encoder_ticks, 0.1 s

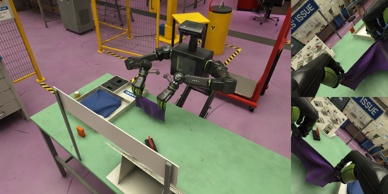R joints 75 38 -59 114 48 -88 52, 525 -110 150, 17 3 -99, 96 20 17, 2, tips 16 34 124, 22 50 126, 9 52 127, -13 47 121, -28 48 109. L joints 106 37 -97 111 59 -67 70, 531 77 149, 16 -4 -99, -96 22 -16, 0, tips 15 -33 123, 22 -49 125, 3 -46 125, -12 -47 121, -28 -49 110. Torso joints 306. Base. Camera 1382 671 1055, -60 -51 -62, -64 77 -2
2897,2480,1379,3350,2591,1052,2645,2,16,34,124,22,50,126,9,52,127,-13,47,121,-28,48,109,3251,2472,940,3312,2723,1286,2846,0,15,-33,123,22,-49,125,3,-46,125,-12,-47,121,-28,-49,110,306,0,0,2048

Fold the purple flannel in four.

2896,2481,1380,3351,2591,1052,2645,0,20,73,104,18,28,114,5,38,119,-13,47,121,-28,48,109,3251,2472,940,3312,2724,1286,2845,0,19,-67,107,18,-27,113,5,-36,119,-12,-47,121,-28,-49,110,306,0,0,2048
